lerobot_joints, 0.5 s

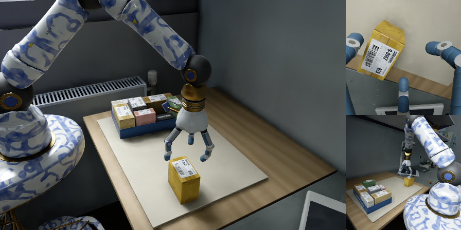R joints 9 40 -43 98 33 56 -50, 429 -305 129, 0 1 -100, 97 -26 0, 90, tips 0 -70 147, 39 22 147, -39 23 147. Torso joints 470. Base. Camera 6 -757 636, 53 66 -53, 79 -61 2
{"j1.pos": 8.9, "j2.pos": 40.0, "j3.pos": -43.0, "j4.pos": 98.1, "j5.pos": 32.6, "j6.pos": 55.7, "j7.pos": -49.8, "grip.pos": 64, "thumb_x.pos": 0.0, "thumb_y.pos": -70.1, "thumb_z.pos": 146.9, "index_x.pos": 39.0, "index_y.pos": 22.1, "index_z.pos": 146.6, "middle_x.pos": -38.6, "middle_y.pos": 22.5, "middle_z.pos": 146.6, "t1.pos": 469.9, "forward.pos": 0.0, "left.pos": 0.0, "turn_left.pos": 0.0}

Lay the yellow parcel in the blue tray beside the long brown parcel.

{"j1.pos": 14.6, "j2.pos": 40.5, "j3.pos": -42.5, "j4.pos": 96.8, "j5.pos": 32.4, "j6.pos": 55.5, "j7.pos": -54.9, "grip.pos": 64, "thumb_x.pos": 0.0, "thumb_y.pos": -69.8, "thumb_z.pos": 146.9, "index_x.pos": 39.3, "index_y.pos": 22.2, "index_z.pos": 146.6, "middle_x.pos": -38.3, "middle_y.pos": 22.5, "middle_z.pos": 146.5, "t1.pos": 470.0, "forward.pos": -0.1, "left.pos": 0.1, "turn_left.pos": 0.0}
